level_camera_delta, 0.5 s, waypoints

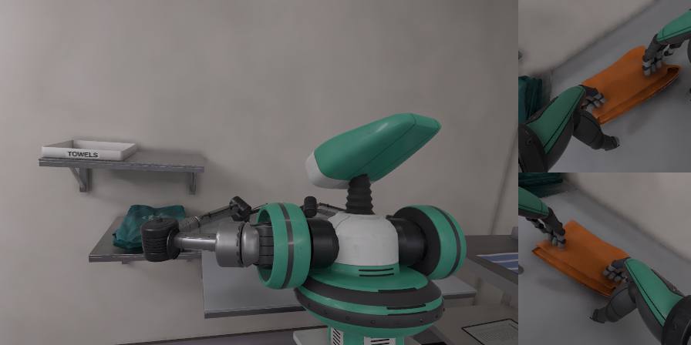R 142 502 1097, -18 98 -12, -29 6 95, 75, tips 14 2 124, 21 92 125, 4 92 125, -13 92 122, -28 94 108. L -1 503 1063, 20 98 -1, 15 -4 -99, 75, tips 15 -2 124, 21 -92 126, 4 -92 126, -12 -92 122, -28 -94 108. Base. Camera 1354, 2 19 98, 100 -9 0

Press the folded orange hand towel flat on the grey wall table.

R503485501500500500499t500500500m500500501r500500500l500500500 L500501500499500500499t500500500m500500500r499500500l500500500 B500500500
